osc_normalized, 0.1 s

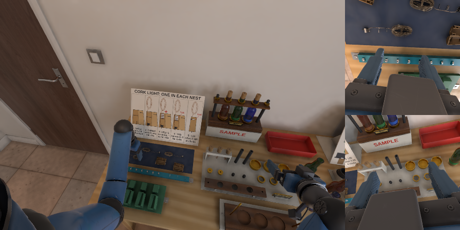R 452 -328 303, 82 0 -57, 0 -100 0, 94. L 514 296 78, -1 -2 -100, -12 -99 2, 68. Base. Camera 109 15 866, 67 12 -73, 18 -98 0

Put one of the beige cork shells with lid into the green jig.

[0.000, 0.000, 0.000, 0.000, 0.000, 0.000, -1.00, 0.095, 0.093, -0.041, -0.004, 0.004, -0.036, -0.45, 0.000, 0.000, 0.000]
